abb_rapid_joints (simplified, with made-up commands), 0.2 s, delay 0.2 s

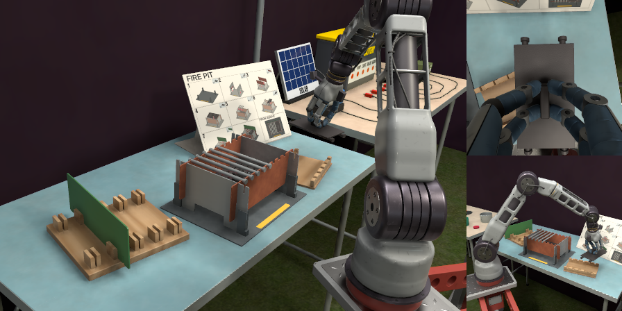R joints 112 28 94 15 46 40, 116 -598 157, 8 -27 -96, -95 -31 0, 5, tips 18 -10 146, 18 11 146, -18 11 146, -18 -10 146. Torso joints 293. Base. Camera 972 585 681, -39 -82 -42, -91 41 6
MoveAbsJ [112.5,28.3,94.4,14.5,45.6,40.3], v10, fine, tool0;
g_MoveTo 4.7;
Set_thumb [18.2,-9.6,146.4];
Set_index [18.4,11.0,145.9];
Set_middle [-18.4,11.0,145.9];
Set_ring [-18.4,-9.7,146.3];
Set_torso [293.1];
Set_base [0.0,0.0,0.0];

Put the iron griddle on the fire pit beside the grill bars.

MoveAbsJ [105.2,19.2,103.7,14.1,44.5,43.6], v300, fine, tool0;
g_MoveTo 0.0;
Set_thumb [18.2,21.4,127.2];
Set_index [18.4,-28.5,117.7];
Set_middle [-18.4,-28.6,117.9];
Set_ring [-18.4,31.2,117.3];
Set_base [0.1,-0.1,0.0];
